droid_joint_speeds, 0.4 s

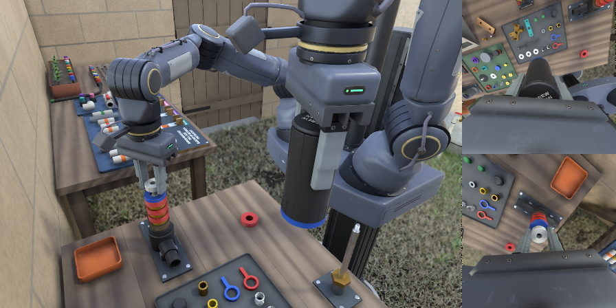R joints -5 67 50 52 -62 91 -172, 598 -5 187, 0 0 -100, 59 -81 0, 33. L joints -40 22 -54 73 -2 89 146, 469 293 371, 0 0 -100, -38 -93 0, 57. Torso joints 574. Base. Camera 694 496 556, -42 -74 -52, -87 49 0

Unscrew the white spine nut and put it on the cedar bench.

[0.14, -0.19, 0.06, 0.29, 0.06, 0.00, 0.47, 1.00, 0.00, 0.00, 0.00, 0.00, 0.00, 0.00, 0.00, 0.57, 0.001, 0.000, 0.000, 0.000]
